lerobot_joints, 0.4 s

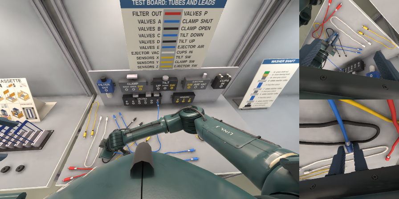R joints 60 -7 -107 84 43 -46 30, 312 226 19, 14 53 -84, -98 22 -2, 18. L joints 93 117 -84 122 112 -85 -56, 266 437 283, 19 -33 -92, 88 47 2, 110. Torso joints 500. Base. Head -3 45. Camera 111 -4 590, 71 -4 -71, -5 -100 0
{"right_j1.pos": 60.1, "right_j2.pos": -6.9, "right_j3.pos": -107.1, "right_j4.pos": 83.7, "right_j5.pos": 43.3, "right_j6.pos": -45.7, "right_j7.pos": 30.3, "right_grip.pos": 16, "left_j1.pos": 93.1, "left_j2.pos": 116.5, "left_j3.pos": -83.6, "left_j4.pos": 122.1, "left_j5.pos": 111.8, "left_j6.pos": -85.0, "left_j7.pos": -56.0, "left_grip.pos": 100, "t1.pos": 499.5, "forward.pos": 0.0, "left.pos": 0.0, "turn_left.pos": 0.0, "pan.pos": -2.9, "tilt.pos": 45.0}

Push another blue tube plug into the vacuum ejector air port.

{"right_j1.pos": 58.8, "right_j2.pos": -5.7, "right_j3.pos": -106.8, "right_j4.pos": 85.4, "right_j5.pos": 39.6, "right_j6.pos": -47.1, "right_j7.pos": 34.1, "right_grip.pos": 0, "left_j1.pos": 93.1, "left_j2.pos": 116.5, "left_j3.pos": -83.6, "left_j4.pos": 122.1, "left_j5.pos": 111.8, "left_j6.pos": -85.0, "left_j7.pos": -56.0, "left_grip.pos": 100, "t1.pos": 499.4, "forward.pos": 0.0, "left.pos": 0.0, "turn_left.pos": 0.0, "pan.pos": -3.0, "tilt.pos": 44.9}
